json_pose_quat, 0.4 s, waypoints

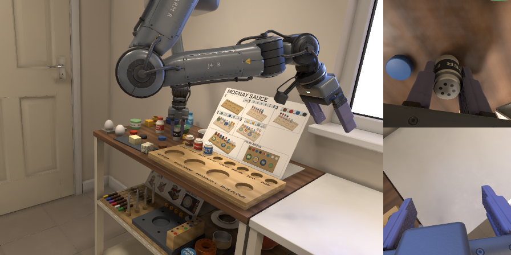R 372 -262 294, 61 -4 -79, 5 -100 9, 94. L 106 439 34, 0 0 -100, 99 -15 0, 35. Base. Camera -137 -888 453, 22 94 -27, 98 -20 9
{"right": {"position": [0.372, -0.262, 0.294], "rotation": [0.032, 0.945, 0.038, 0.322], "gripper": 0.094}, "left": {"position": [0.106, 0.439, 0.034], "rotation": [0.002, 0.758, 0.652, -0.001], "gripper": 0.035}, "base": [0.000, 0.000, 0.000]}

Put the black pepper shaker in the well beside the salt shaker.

{"left": {"position": [0.109, 0.432, 0.081], "rotation": [0.002, 0.758, 0.652, 0.000], "gripper": 0.026}}
